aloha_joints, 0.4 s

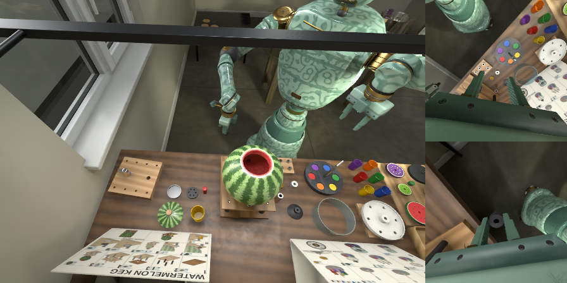R joints 74 25 -78 73 -143 105 83, 553 -165 101, 0 -1 -100, -94 -34 0, 31. L joints 120 59 -94 119 151 -122 83, 390 261 359, 1 0 -100, 35 94 1, 50. Torso joints 360. Base. Camera 1060 183 877, -43 -37 -83, -67 74 1
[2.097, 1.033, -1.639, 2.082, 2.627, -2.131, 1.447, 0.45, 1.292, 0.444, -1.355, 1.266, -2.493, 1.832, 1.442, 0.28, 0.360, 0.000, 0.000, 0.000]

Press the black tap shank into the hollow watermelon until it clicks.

[2.027, 0.934, -1.586, 1.978, 2.449, -2.033, 1.414, 0.83, 1.198, 0.465, -1.170, 1.282, -2.396, 1.738, 1.569, 0.16, 0.360, 0.000, 0.000, 0.000]
